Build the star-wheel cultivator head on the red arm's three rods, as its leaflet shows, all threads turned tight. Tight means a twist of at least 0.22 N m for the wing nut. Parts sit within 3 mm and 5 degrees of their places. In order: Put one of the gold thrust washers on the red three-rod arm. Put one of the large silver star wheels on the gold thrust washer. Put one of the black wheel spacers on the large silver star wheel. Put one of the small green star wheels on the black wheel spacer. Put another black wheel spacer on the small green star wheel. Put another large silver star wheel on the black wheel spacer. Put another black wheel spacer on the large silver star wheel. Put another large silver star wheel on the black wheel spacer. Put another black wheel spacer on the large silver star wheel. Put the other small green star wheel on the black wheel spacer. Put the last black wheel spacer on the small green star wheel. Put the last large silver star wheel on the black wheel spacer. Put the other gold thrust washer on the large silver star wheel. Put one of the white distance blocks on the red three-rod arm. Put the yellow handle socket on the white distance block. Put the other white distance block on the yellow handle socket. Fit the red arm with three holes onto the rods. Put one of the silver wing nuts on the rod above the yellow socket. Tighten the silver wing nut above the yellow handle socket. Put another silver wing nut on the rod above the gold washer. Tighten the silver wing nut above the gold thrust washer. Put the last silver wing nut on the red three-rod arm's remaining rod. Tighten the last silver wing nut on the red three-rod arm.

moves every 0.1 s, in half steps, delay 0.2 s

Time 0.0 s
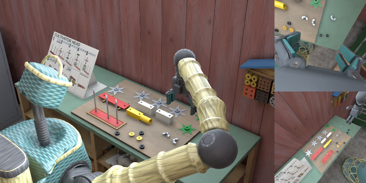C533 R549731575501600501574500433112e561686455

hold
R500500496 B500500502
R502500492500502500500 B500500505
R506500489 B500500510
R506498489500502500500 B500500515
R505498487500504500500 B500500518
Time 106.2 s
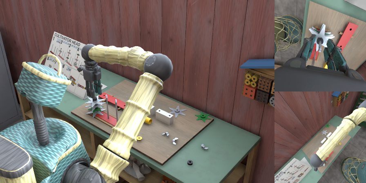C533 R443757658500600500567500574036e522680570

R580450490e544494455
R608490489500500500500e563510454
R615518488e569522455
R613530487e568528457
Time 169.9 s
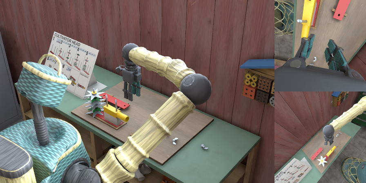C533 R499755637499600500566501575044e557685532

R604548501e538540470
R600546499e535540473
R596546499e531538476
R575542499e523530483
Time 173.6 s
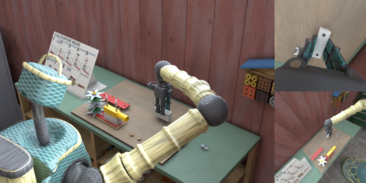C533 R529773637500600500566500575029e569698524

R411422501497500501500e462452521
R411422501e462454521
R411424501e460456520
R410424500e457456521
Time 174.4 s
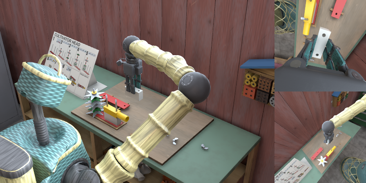C533 R490740637500600499566501575029e550678533

R398500500e455476537
R423518500499500502500
R455528499
R482520500
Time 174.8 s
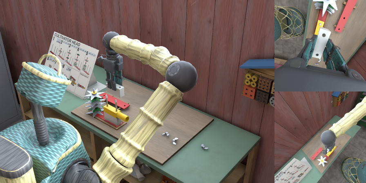C533 R469739637500600499566501575029e540672541

R496508500
hold
hold
hold
hold
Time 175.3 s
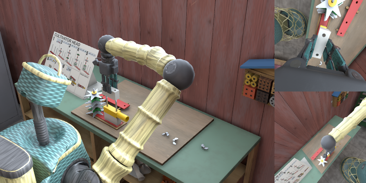C533 R467742637499600499566501575029e540672542

hold
R502500501
hold
hold
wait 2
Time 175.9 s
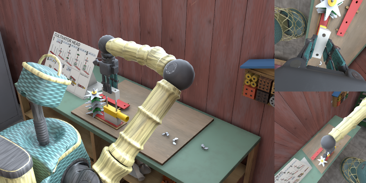C533 R467742637499600499566501575029e540673542

R498502499
R498508499
R498510499
R500510500
R500510500
R500510500
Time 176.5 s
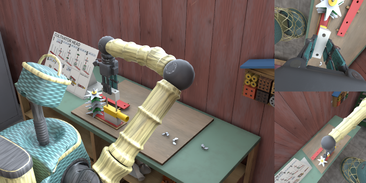C533 R467744637499600499566501575029e540673543

R500510500
R498510499
R498510499e506508506
R500508500
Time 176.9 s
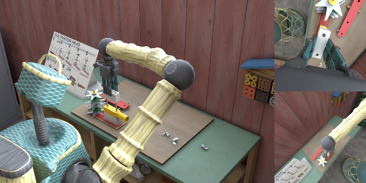C533 R467746637499600499566501575029e540673543

R500506500
hold
hold
R500498500
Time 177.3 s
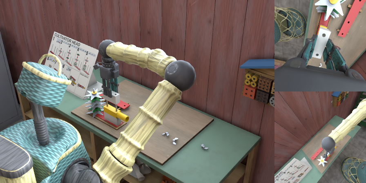C533 R467748637499600499566501575029e541675544

R500502500
R500518500
R500534500
R500544500
R500544500e507516513
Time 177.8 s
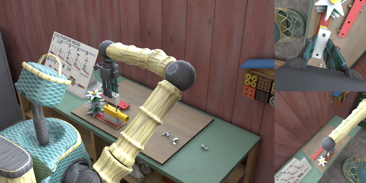C533 R467751637499600499566501575029e541675545

R498536499e507516513
R500524500500500500512
R500512500
hold
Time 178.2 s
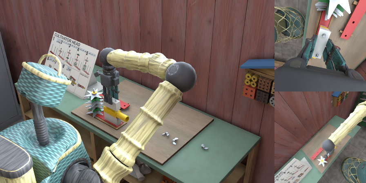C533 R467759637499600499566501575029e543678547

hold
hold
hold
R498470504
R500440513500500500505
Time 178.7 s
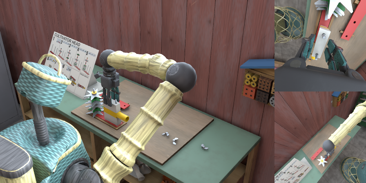C533 R467760637499600499566501575042e543678547

R498420538e477484508
R498420564500500500511e467490528
R497458591e460504554
R497506605501500498505e460520576
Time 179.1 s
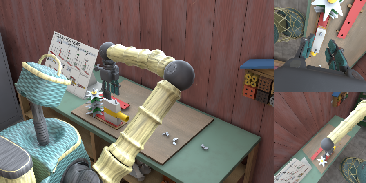C533 R467747642499600499566502575050e538675549

R498550606e465536583
R499576597501502498504e470546579
R499586588e472550574
R498586580503500499500e475550568
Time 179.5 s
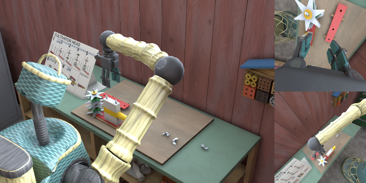C533 R466750664499600499567502575060e530682566

R499588563e484548555
R499590540503500499500e494546542
R500582521e502538526
R500568504503500499503e506526514
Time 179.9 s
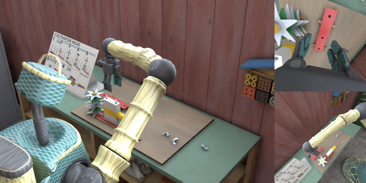C533 R466769679500600499567501574062e526693578

R498538499503500499503
R498512499
hold
hold
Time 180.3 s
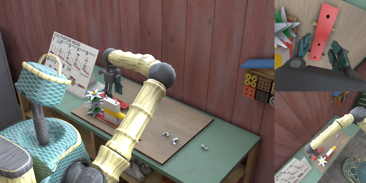C533 R466780681500600500567500574065e527696581

hold
R500520500
R497538501
R497544501
R500534500e504518509
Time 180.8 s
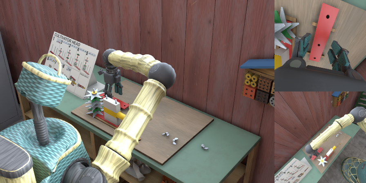C533 R466783681500600500567500574065e527698582

R500518500
R500506500
hold
R498500499500500500473
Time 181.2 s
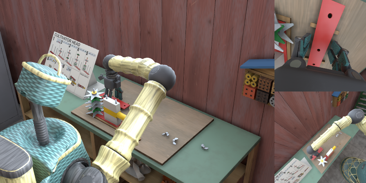C533 R466789681500600500567500574065e527700583

hold
hold
hold
hold
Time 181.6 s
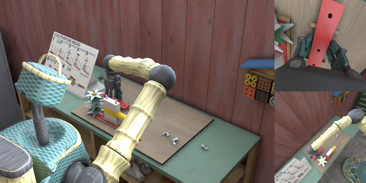C533 R466789681500600500567500574047e527700583

hold
R500470500
R501436498
R497402489e496458473
R494384477e498452465
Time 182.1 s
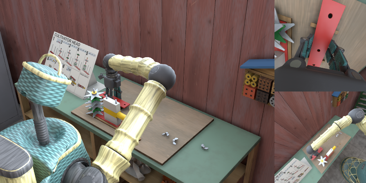C533 R466783681500600500567500574047e527697581

R490382459e501444455
R485388442e506442446
R482400427e509442439
R480414415e514446435
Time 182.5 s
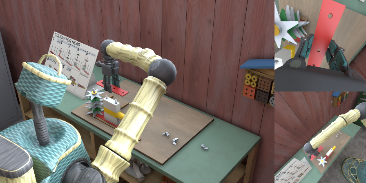C533 R464759673500600501567500574047e527685571

R478448400e519456433
R476482395e524466438
R480512417e521482457
R487524448e516496479
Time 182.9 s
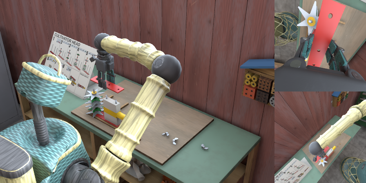C533 R459748652500600501567499574047e531675557

R494520477e508502493
hold
hold
R498498499
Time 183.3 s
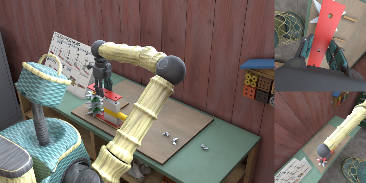C533 R457752645500600500567500574047e534675554

hold
R500502500
R500506500
R499508502
R498506499
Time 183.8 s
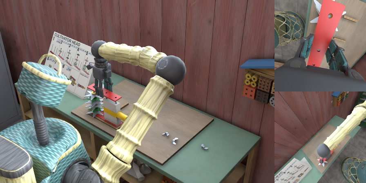C533 R457752645500600500567500574047e534675554

R498506499
R500508500
R500508500
R498506499
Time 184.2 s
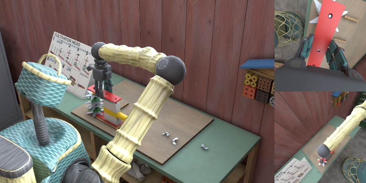C533 R457754645500600500567500574047e534675555

R498506499
R500508500
R500508500
R498506499
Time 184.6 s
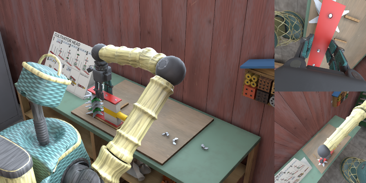C533 R457757645500600500567500574047e534676555

R498504499
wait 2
R500502500
R502500501500498500500
R500500500
R499500502
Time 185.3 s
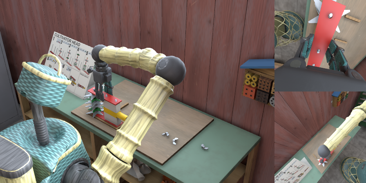C533 R457757645500600500567500574047e534676555

R497500501
hold
R498500499
hold
R499500497
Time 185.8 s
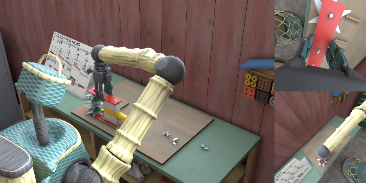C533 R457758645501600500566500575047e533676556

R501500498
R503498499
hold
R500498500
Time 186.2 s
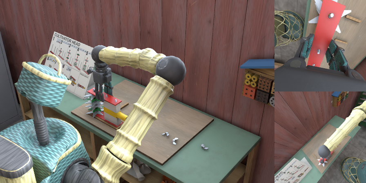C533 R457758645500600500566500575047e534676555

R499500502
hold
hold
hold
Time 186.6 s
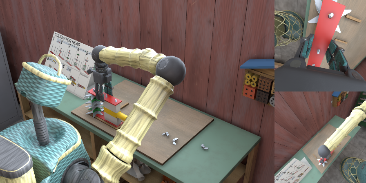C533 R457758645500600500567500575047e534676556

hold
R498502499500500500512e504506502
hold
R500500500
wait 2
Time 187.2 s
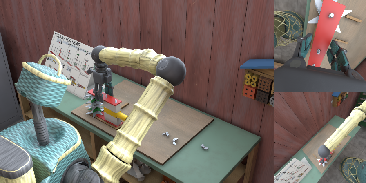C533 R457759645500600500567500574060e534677556

hold
R507474495500504500500
R520446488500512500500
R547432471500528500500e517472441
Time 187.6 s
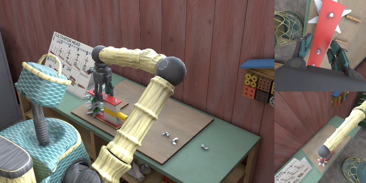C533 R458757645500600500568500574060e534676555

R573436455500542500500e530472418
R592450447500552500500e534472405
R598470443498556499497e534478402
R596504442498558499500e534490410
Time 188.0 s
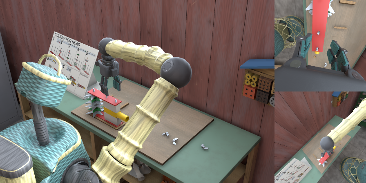C533 R472743636500600501586500551060e540669538

R593538443498558499500e536500419
R592558447498556499500e535506430
R585566450498556499500e531508437
R583568451499554497500e529512441
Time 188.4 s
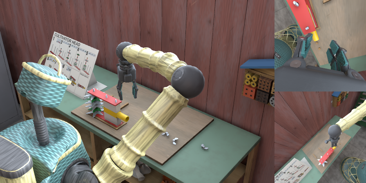C533 R493749624499600500599501510057e548669519

R583568449499552497500e526514442
R583570449498554499500e525514443
R583568451500554500497e525514445
R583568451501552498500e523516449
